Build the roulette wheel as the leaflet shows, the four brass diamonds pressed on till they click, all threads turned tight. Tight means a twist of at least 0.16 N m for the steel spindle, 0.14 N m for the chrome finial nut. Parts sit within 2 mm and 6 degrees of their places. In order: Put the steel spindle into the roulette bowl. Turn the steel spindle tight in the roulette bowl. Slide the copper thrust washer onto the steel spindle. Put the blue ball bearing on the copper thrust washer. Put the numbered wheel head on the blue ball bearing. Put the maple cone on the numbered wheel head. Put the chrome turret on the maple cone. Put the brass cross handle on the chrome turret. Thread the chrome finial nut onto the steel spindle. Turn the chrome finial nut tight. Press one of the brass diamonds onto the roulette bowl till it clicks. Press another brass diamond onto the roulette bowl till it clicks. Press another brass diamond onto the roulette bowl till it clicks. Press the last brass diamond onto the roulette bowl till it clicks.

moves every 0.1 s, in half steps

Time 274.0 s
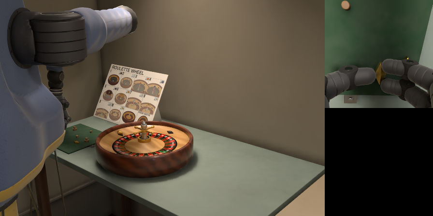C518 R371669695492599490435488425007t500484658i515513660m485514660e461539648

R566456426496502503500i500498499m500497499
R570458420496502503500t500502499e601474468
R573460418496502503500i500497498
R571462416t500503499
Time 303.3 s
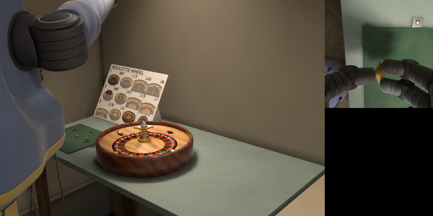C518 R362658686509599508571488569007t500484658i515513660m485513660e441515649

hold
hold
B500497500
B499487500
B498474500
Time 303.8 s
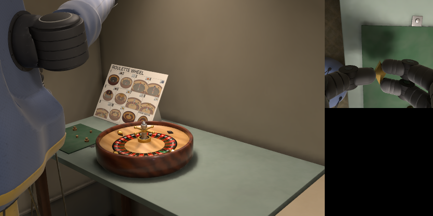C518 R362658686509599508571488569007t500484658i515513660m485513660e443515649

B498463500
B497455499
B497450499
B497449500
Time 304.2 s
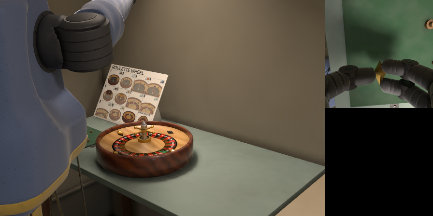C518 R383658680509599508572488569007t500484658i515513660m485513660e462515643

B497453500
B497460499
B498471499
B499484500
